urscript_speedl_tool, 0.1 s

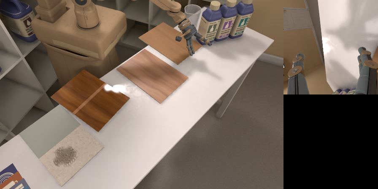R 288 705 792, 59 58 -57, -42 82 40, 106, tips 0 -64 122, 10 63 123, -10 64 123. Camera 1650, 0 81 59, 100 0 0

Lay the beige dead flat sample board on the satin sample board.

speedl(in_tool([0.000, 0.000, 0.000, 0.00, 0.00, 0.00]), a=5)
rq_move(0)
set_thumb([0.000, 0.052, 0.015])
set_index([0.000, -0.019, 0.005])
set_middle([0.000, -0.019, 0.007])
